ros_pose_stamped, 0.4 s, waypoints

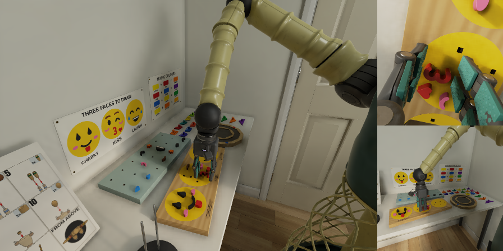R 601 -250 54, 1 -1 -100, 90 -43 1, 44. Base. Camera 751 277 510, -15 -89 -43, -99 16 0
pose: {position: {x: 0.6008, y: -0.2497, z: 0.0535}, orientation: {x: 0.846, y: 0.533, z: -0.001, w: 0.007}}
gripper: {position: 0.0439}
base: {forward: 0.0000, left: 0.0000, turn_left: 0.000}

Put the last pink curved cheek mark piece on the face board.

pose: {position: {x: 0.6639, y: -0.2809, z: 0.0728}, orientation: {x: 0.713, y: 0.701, z: 0.001, w: 0.006}}
gripper: {position: 0.0199}
base: {forward: 0.0001, left: 0.0000, turn_left: 0.000}
